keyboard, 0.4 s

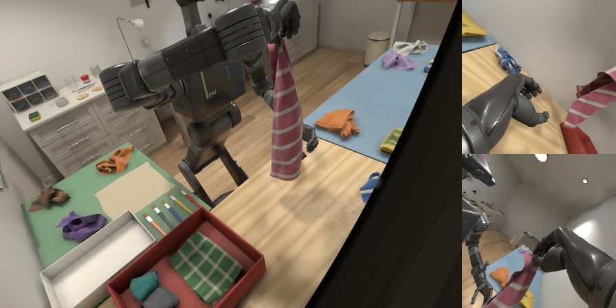R 72 206 642, 30 74 60, 33 -67 67, 0, tips 16 40 124, 21 55 126, 4 55 126, -13 49 122, -28 51 110. L 159 674 811, -42 0 -91, -91 0 42, 45, tips 15 -17 124, 21 -77 126, 4 -77 126, -12 -77 122, -27 -79 109. Base. Camera 1619, -11 64 76, 99 17 0

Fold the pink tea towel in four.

R> r1 q1 L> x1
